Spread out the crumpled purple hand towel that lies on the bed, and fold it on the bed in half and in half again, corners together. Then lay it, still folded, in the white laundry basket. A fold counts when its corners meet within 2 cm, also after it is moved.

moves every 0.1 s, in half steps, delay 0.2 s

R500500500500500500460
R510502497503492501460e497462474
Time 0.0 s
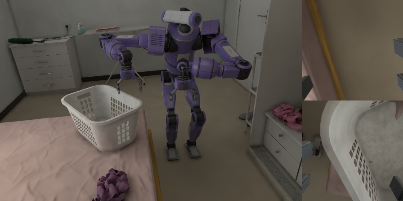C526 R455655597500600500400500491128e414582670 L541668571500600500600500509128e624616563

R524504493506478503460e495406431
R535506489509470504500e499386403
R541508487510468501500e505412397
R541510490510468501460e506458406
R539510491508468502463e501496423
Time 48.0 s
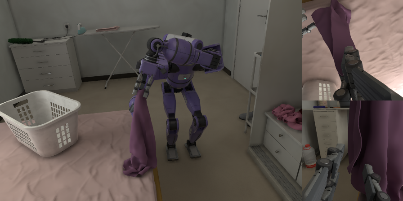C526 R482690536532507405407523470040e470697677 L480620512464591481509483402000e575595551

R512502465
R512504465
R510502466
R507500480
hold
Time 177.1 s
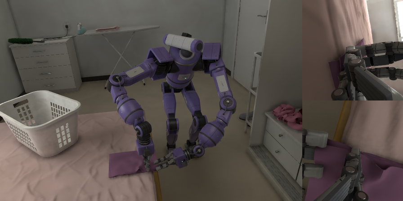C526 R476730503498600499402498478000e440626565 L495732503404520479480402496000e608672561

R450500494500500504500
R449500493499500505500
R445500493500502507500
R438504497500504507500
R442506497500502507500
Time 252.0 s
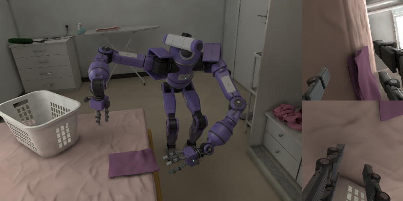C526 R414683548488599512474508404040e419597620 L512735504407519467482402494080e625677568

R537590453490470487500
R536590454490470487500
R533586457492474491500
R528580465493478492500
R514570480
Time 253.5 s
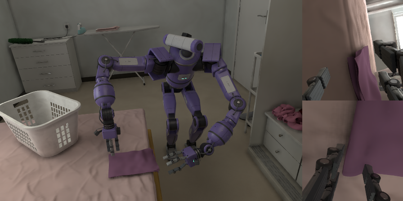C526 R428722532501599486509486401040e420603603 L512735504407519467483402494080e625677568

R500504507468500498500e494492534
R499508503476500498500
R504510495483500498500
R504516491492500498500
R504514486
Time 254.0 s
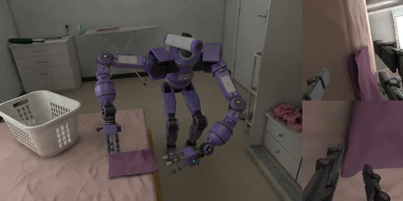C526 R427724533503592460508460409040e419601610 L512735504407519467482402494080e625677568

R500510484
R502504483
R500500488
hold
hold
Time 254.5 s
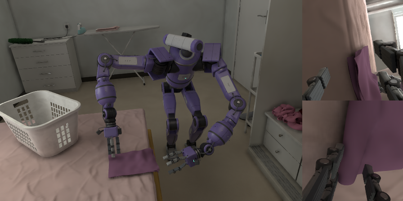C526 R428727530504591458508458410040e419603606 L512735504407519467482402494080e625677568

R500500500500500500460
hold
hold
hold
hold
hold
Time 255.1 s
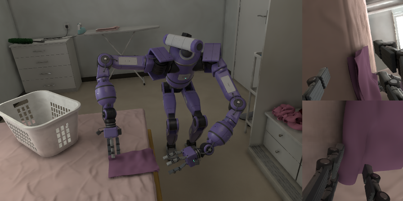C526 R428727529504591458508458410028e419603606 L512735504407519467482402494080e625677568

hold
R500500500
hold
R496500505
R492500510
R488500512
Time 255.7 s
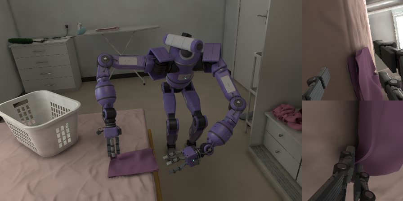C526 R428727529504591458508458410006e419603606 L512735504407519467482402494080e625677568

R488500512
R488500512
R490502511
R494502506
hold
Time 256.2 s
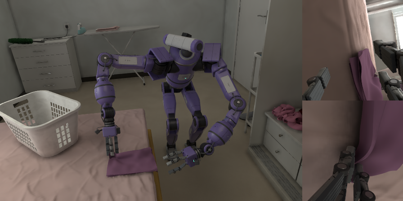C526 R425726532504591458508458410006e419602608 L512735504407519467482402494080e625677568

hold
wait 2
R494500501
R488500503
R486500504
R485500502
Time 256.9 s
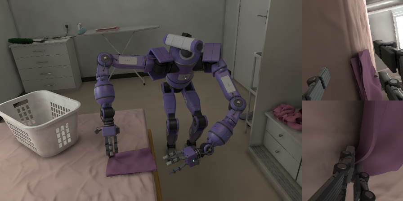C526 R424727533504591458508458410006e419602608 L512735504407519467482402494080e625677568

hold
R496500500
hold
hold
hold
hold
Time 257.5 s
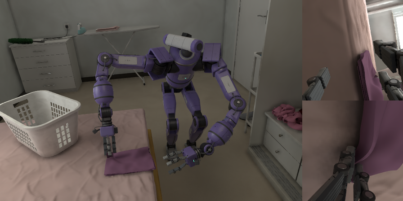C526 R422727533504591458508458410006e419602608 L512735504407519467482402494080e625677568

R500500500500500500528
hold
hold
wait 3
R500500500
R497500511
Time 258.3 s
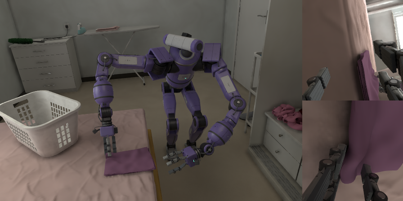C526 R422727533504591458508458410034e419602608 L512735504407519467482402494080e625677568

R495498526
R494492534
R496486533
R500468528e498480548
R503450521500500500466e498480557
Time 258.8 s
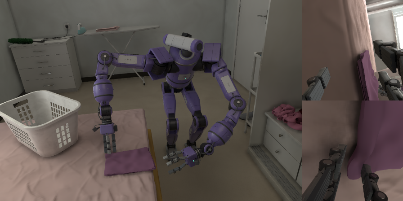C526 R420725540504591458508458410034e419599613 L512735504407519467483402494080e625677568

R528454512505498501500e501480541
R555474503513496502500e502490511
R577492492520494502500e501504481
R590500487523494503500e499516459
R597506487525494504500e500524444
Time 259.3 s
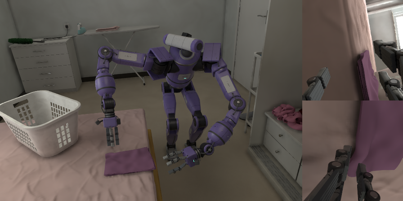C526 R431716542503594466511465407000e419596620 L512735504407519467482402494080e625677568

R597506487525494504500
R600508488525492504500
R599506486524492502500
R597506487524494502500
R595504488523494503500
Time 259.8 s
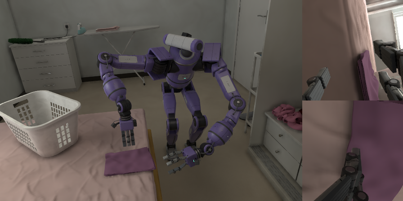C526 R457717539501599488518488402000e421603601 L512735504407519467482402494080e624677568

R565502492515494503500
R526502497
R501502502502500499500
R498500501 L500500500
hold
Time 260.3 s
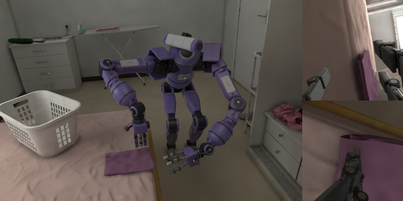C526 R471718537499600500521500402000e425608589 L512735504407519467482402494080e624677568

R499500498
hold
hold
hold
R499500498
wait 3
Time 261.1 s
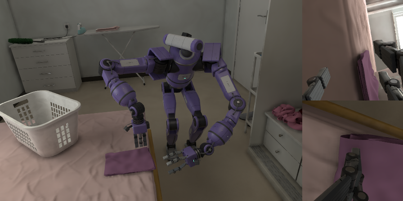C526 R471718537500600500521500402000e425608589 L512735504407519467482402494080e624677568

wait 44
R502518503
R503534505
R502538508
R501530509
R502522511
R501516509
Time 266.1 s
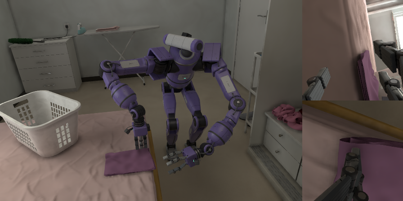C526 R471725538500600500521500402000e426611586 L512735504407519467482402494080e624677568

R499514510
R499512510
R500510512
R500508512
R500506512
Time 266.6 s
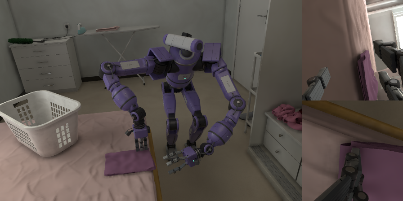C526 R471729541500600500521500402000e426612586 L512735504407519467482402494080e624677568

R499504510
R499502505
R499502503
hold
hold
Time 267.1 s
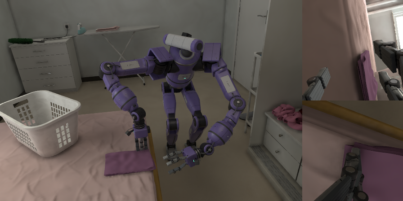C526 R471730543500600500521500402000e425612586 L512735504407519467482402494080e624677568

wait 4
R503498501
hold
R500500500
hold
R501498497
R502494492
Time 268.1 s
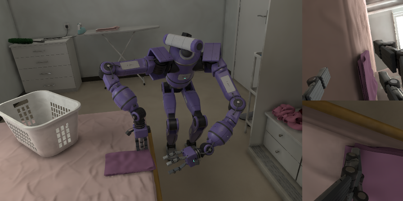C526 R471730543500600500521500402000e425612586 L512735504407519467482402494080e624677568

R503482489
R505466488
R506458487500504500500
R506464487500512500500 L497500499
R507478484500522500500 L495500496
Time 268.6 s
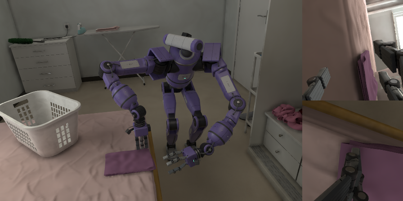C526 R472723541500600500520500402000e425610588 L512735504407519467483402494080e624677568

R507494484500532500500 L493498495
R509502483500536500500e509502483 L493498495
R510502482500538500500e508502482 L491498496500502500500
R510502482500538500500e508504479 L491496493
R510504485500538500500 L491498496
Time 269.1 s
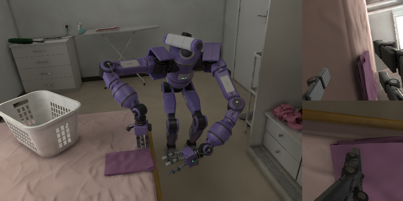C526 R475721536500600500491500400000e426610585 L510734503407519468483402494080e622676567

R510502482500538500500 L493496495498500501500
R510502482500538500500 L493496495
R510502482500536500500 L493500495
R512502484500536500500 L491498496500502500500
R510502485500538500500 L491498496
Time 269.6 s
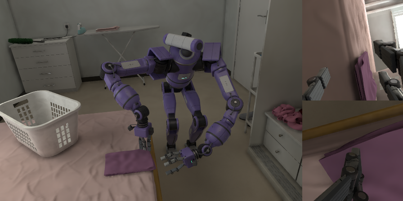C526 R477722532500600500457500410000e429612581 L508734501407518468483402495080e619676566

R510502485500538500500 L491498493
R509502483500538500500 L493498495
R509502483498538501500e508498486 L493496495
R509502483498538501500 L493498495
R512500481500536500500 L491498493500502500500
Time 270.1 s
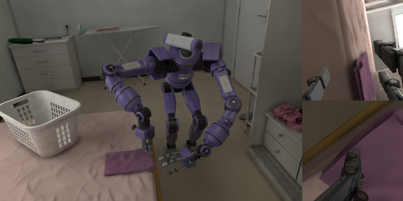C526 R480722527500600500427500431000e431613577 L506733500407518469483402495080e617675565

R512502484500536500500 L491498493
R510504485500538500500 L491498496
R510502485500538500500 L491498496
R510502482500538500500 L491496496
R509504483500536500500 L490498494499500503500
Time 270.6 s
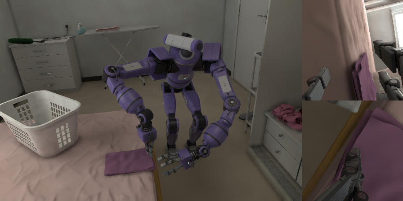C526 R483723523500600500408500461000e433615573 L503733498406518470483402495080e614675563

R508506486499534498500 L489498493
R506512490497526499500 L483498494500502500500e477492493
R504520495 L474498492e469490490
R501526497 L470500492e465496495
R500528500 L465502492e462500499
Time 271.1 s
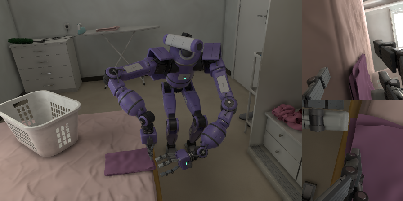C526 R485725519500600500401500486000e436618570 L499732497406517471484401495080e608674562

R502520499500500500500 L473500493e469500499
R500510500 Le487500501
hold
hold
hold
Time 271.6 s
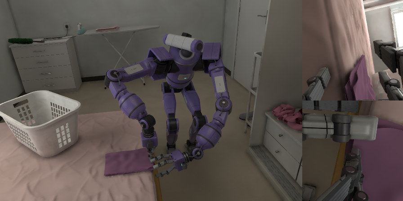C526 R485730519500600500401500486000e437620569 L494732495406517471484401495080e602674562

hold
L500500500
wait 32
L500500500500500500460
L499500498500500500460
L499500498500500500460
hold
hold
L500500500500500500460
L502500499500500500460
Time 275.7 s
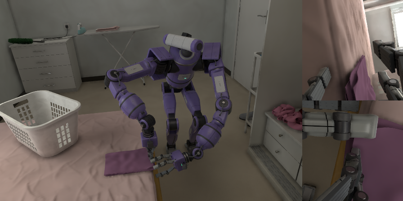C526 R485730519500600500401500486000e437620569 L494732495406517471484401495065e602674562

L499496498500500500460
hold
hold
hold
hold
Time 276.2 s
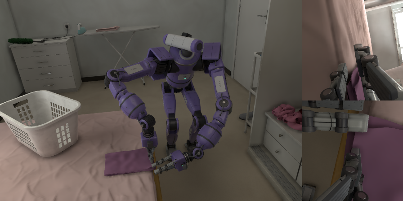C526 R485730519500600500401500486000e437620569 L494732495406518471483402495000e602673561

hold
hold
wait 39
L499500498
hold
L501500497
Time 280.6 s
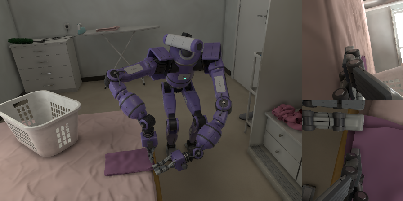C526 R485730519500600500401500486000e437620569 L494732495406517471483402495000e602674562

hold
hold
L499500498
hold
hold
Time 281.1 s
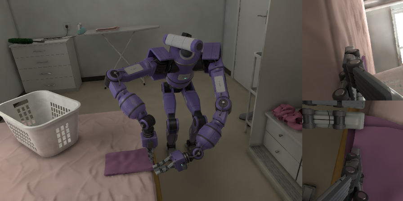C526 R485730519500600500401500486000e437620569 L494732494406517471483402495000e601674562

L500500504
L499500510
L499500510
L499500510
L500500512
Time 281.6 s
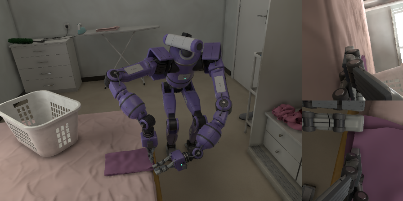C526 R485730519500600500401500486000e437620569 L494732496406517471483402495000e602674562

L501500509
L501500506
L501500509
L501500509
L501500509
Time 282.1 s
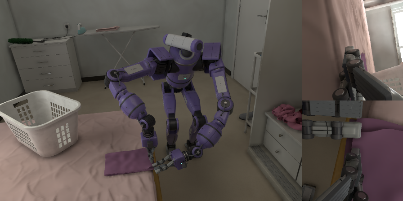C526 R485730519500600500401500486000e437620569 L494732498406517471483402495000e605675563

hold
hold
L500500500
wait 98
L499500503
L499500505
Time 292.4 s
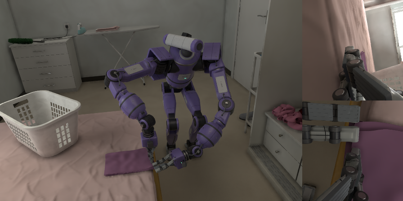C526 R485730519500600500401500486000e437620569 L494732499406517471483402495000e606675563

L500500504
hold
hold
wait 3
L502500492
L506500483
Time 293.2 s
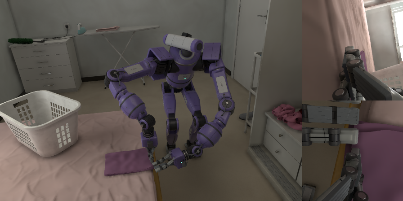C526 R485730519500600500401500486000e437620569 L494732500406517471483402495000e607676563

L516500484
L527500491500500500540
L538500498500498500540
L544502504500498500540
L547506512500498500540
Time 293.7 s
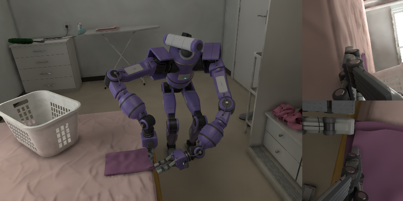C526 R485730519500600500401500486000e437620569 L498732497406517471483402495000e610674563

L543510521500498500540
L541512527501496497540e551506516
L538512526501496497540e547504517
L523506516500498500534
hold
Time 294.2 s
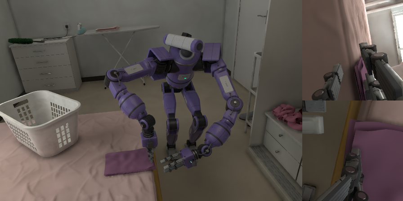C526 R485730519500600500401500486000e437620569 L510734502407519468482402494052e623676567

hold
hold
hold
hold
hold
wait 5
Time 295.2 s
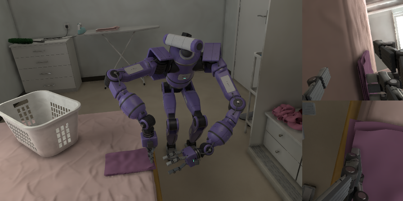C526 R485730519500600500401500486000e437620569 L512735504407519467482402494080e624676567

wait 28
L485486490499504503500
L468472481499508503500
R500500500 L460464479499510503500
L461466481498510504500
L464468482499510505500
L465472483500508504500
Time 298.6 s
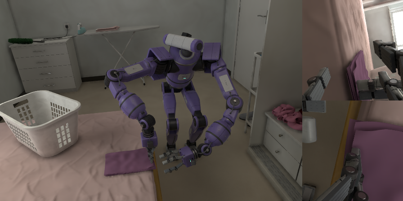C526 R485730519500600500401500486000e437620569 L504728499405516473485401496080e616672562

L471482489
L475492496
L478500499
L478500499
hold
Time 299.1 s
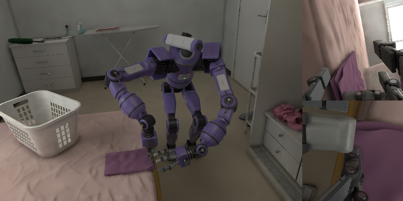C526 R485730519500600500401500486000e437620569 L497724497404514477487401497080e608669559

L496500500
hold
L500500500
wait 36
L500500504
L500500512
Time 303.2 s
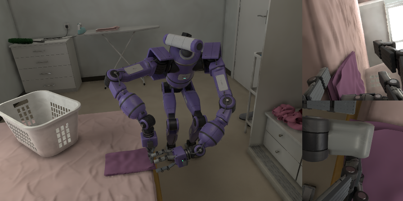C526 R485730519500600500401500486000e437620569 L495724497404514477487401497080e606670559

L499500514
L498500513
L499500510
L501500509
hold
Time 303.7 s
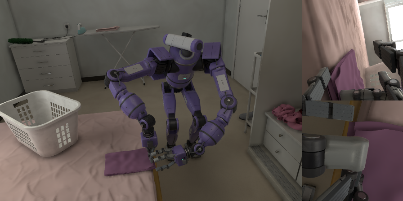C526 R485730519500600500401500486000e437620569 L495724500404514477487401497080e609671560

L502500496
L509500488
L517502485
L531508493
L540514505
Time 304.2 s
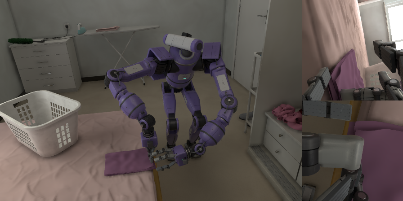C526 R485730519500600500401500486000e437620569 L497724498404514477487401497080e610670560

L537522516499500498500e531502505
L529528525501500497500
L523532531502502496500
L522532529501500495500
L511520519
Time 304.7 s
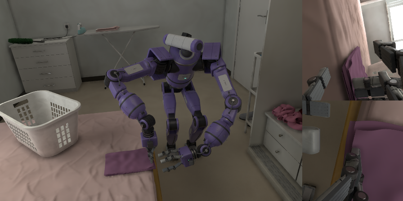C526 R485730519500600500401500486000e437620569 L506730503404516477485401496080e617672562

hold
hold
hold
hold
hold
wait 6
